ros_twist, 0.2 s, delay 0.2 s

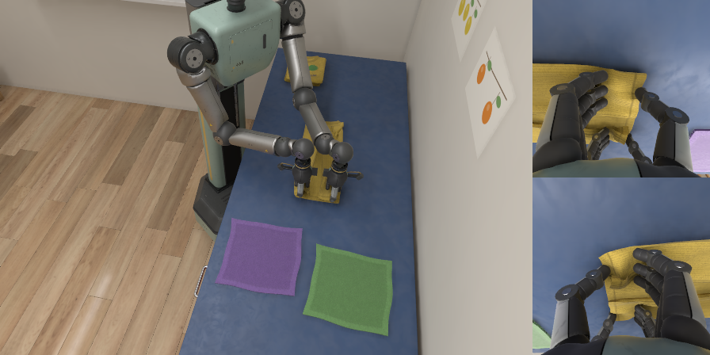R 517 -55 800, 2 3 -100, -66 75 1, 33, tips 0 -25 143, 23 25 146, 0 25 146, -23 26 146. L 613 29 801, -1 -1 -100, 65 -76 1, 39, tips 0 30 144, 23 -27 147, 0 -27 146, -23 -28 146. Base. Camera 1202 -803 2071, -49 41 -77, 63 77 0

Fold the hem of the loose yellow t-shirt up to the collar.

right_twist: {linear: {x: -0.005, y: 0.008, z: -0.002}, angular: {x: 0.00, y: 0.00, z: 0.00}}
right_gripper: {position: 0.012}
right_thumb: {thumb_x: 0.000, thumb_y: 0.014, thumb_z: -0.003}
right_index: {index_x: 0.000, index_y: -0.016, index_z: 0.003}
right_middle: {middle_x: 0.000, middle_y: -0.018, middle_z: 0.002}
right_ring: {ring_x: 0.000, ring_y: -0.008, ring_z: -0.001}
left_twist: {linear: {x: -0.006, y: 0.006, z: 0.001}, angular: {x: 0.00, y: 0.00, z: 0.00}}
left_gripper: {position: 0.019}
left_thumb: {thumb_x: 0.000, thumb_y: -0.017, thumb_z: -0.006}
left_index: {index_x: 0.000, index_y: 0.012, index_z: -0.001}
left_middle: {middle_x: 0.000, middle_y: 0.013, middle_z: -0.004}
left_ring: {ring_x: 0.000, ring_y: 0.017, ring_z: -0.005}
cmd_vel: {linear: {x: 0.000, y: 0.000}, angular: {z: 0.00}}
